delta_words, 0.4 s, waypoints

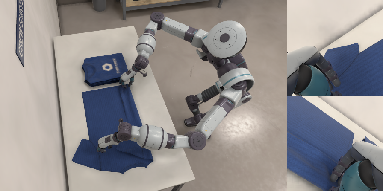R -43 1483 1131, 1 100 0, -96 1 -28, 12, tips 21 42 153, 30 74 154, 6 75 154. L -155 1449 587, 0 100 0, 96 0 28, 12, tips 21 -41 153, 30 -74 155, 6 -74 154. Base. Camera 1509, 5 82 57, 100 -6 0

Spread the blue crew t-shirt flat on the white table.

R right 3 up 37 away 1 tipaway 0 open 1t500500500i500501500m500500500 L right 0 close 1t500499500i500501499m500500500 B500500500
